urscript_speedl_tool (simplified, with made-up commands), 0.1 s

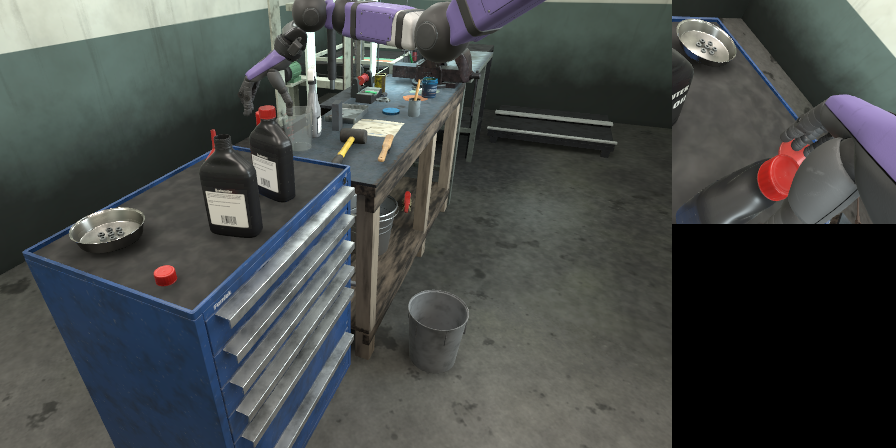R -170 298 1007, 0 100 -1, -99 0 12, 86, tips 15 -9 122, 21 91 122, 4 92 123, -12 91 119, -28 93 103. Base. Camera 1482, -1 52 85, 100 2 0

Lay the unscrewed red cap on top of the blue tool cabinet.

speedl(in_tool([0.000, 0.000, 0.000, 0.00, 0.00, 0.00]), a=5)
rq_move(59)
set_thumb([0.000, 0.000, 0.000])
set_index([0.000, -0.018, 0.006])
set_middle([0.000, 0.014, -0.001])
set_ring([0.000, 0.010, -0.001])
set_little([0.002, 0.028, 0.000])
set_base([0.000, 0.000, 0.00])
